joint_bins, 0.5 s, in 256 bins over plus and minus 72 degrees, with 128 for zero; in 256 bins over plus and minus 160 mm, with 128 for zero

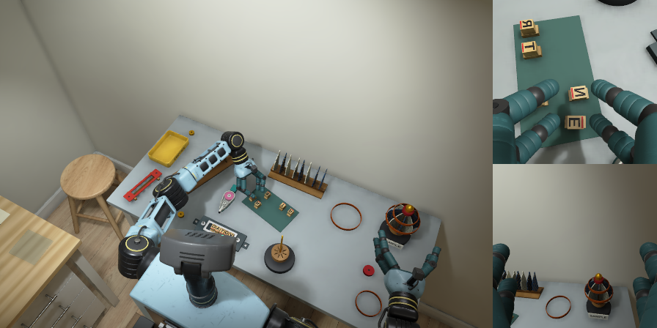R joints 18 45 61 140 -99 93 -78, 369 -390 458, 98 19 -9, 18 -98 -7, 112, tips 19 -66 131, 19 66 131, -19 66 131, -19 -66 131. L joints 66 20 -51 47 92 -98 -4, 561 120 76, -26 -56 -79, -91 42 0, 27, tips 19 22 131, 19 -22 131, -19 -22 131, -19 22 131. Torso joints 697. Base. Camera -180 -255 1366, 52 29 -80, 47 -88 -1

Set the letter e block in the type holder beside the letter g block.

128 128 128 128 128 128 128 255 128 128 128 128 128 128 128 128 128 128 128 128 126 126 127 123 126 131 123 63 128 128 128 128 128 128 128 128 128 128 128 128 128 128 128 128
